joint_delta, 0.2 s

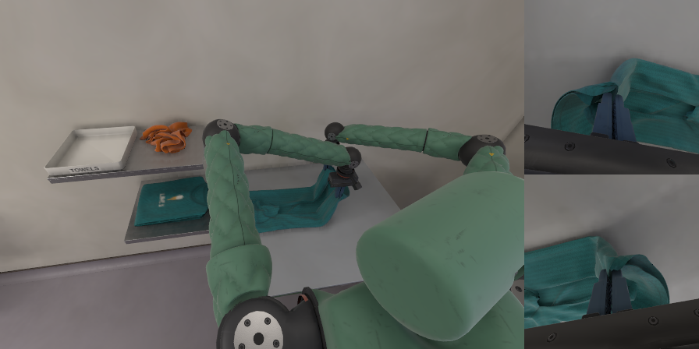R joints 95 38 -105 93 -88 79 54, 851 -180 181, 0 -2 -100, 0 -100 2, 4. L joints 100 11 -108 102 95 -71 89, 664 -175 182, 0 -2 -100, 0 100 -2, 2. Torso joints 738. Base. Camera -29 252 966, 73 -9 -67, -11 -99 2

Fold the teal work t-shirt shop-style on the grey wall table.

R515477507497510523519497 L520534506527516501488499 B500500500
